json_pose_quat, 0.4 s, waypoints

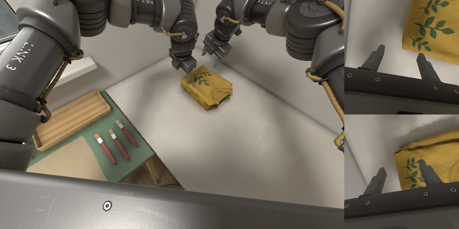R 748 -109 150, 30 10 -95, -64 -71 -28, 70. L 662 16 147, 40 -3 -91, -63 -74 -25, 70. Base. Head 6 57. Camera 120 8 602, 54 6 -84, 10 -99 0
{"right": {"position": [0.748, -0.109, 0.150], "rotation": [0.103, -0.918, 0.363, -0.124], "gripper": 0.070}, "left": {"position": [0.662, 0.016, 0.147], "rotation": [0.059, -0.910, 0.359, -0.199], "gripper": 0.070}, "base": [0.000, 0.000, 0.000], "head": [0.105, 0.995]}

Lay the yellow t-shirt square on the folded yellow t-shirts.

{"right": {"position": [0.709, -0.146, 0.184], "rotation": [0.077, -0.923, 0.365, -0.096], "gripper": 0.084}, "left": {"position": [0.645, 0.038, 0.181], "rotation": [0.035, -0.918, 0.364, -0.155], "gripper": 0.084}}
